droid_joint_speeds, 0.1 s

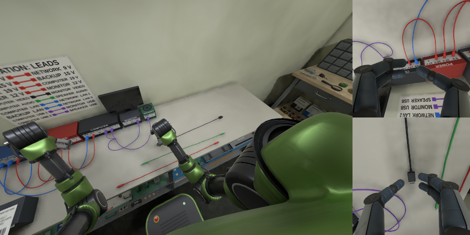R joints -19 4 119 -8 -84 -165, 501 -86 902, -1 5 -100, -100 -4 1, 29, tips 0 -23 145, 12 22 146, -12 23 147. L joints 16 24 118 -21 -102 -135, 585 380 1047, 28 -11 -95, 39 92 0, 19, tips 0 19 129, 12 -17 130, -12 -18 131. Torso joints 600. Base. Head -24 50. Camera 104 -31 1601, 58 -26 -77, -41 -91 0

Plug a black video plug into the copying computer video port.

[0.00, -0.07, -0.11, -0.01, 0.17, 0.03, 0.77, 0.000, 0.000, 0.000, 0.000, 0.000, 0.000, 0.000, 0.000, 0.000, 0.00, 0.00, 0.00, 0.00, 0.00, 0.00, 0.85, 0.000, 0.000, 0.000, 0.000, 0.000, 0.000, 0.000, 0.000, 0.000, 0.000, 0.000, 0.000, 0.00, 0.00, 0.00]
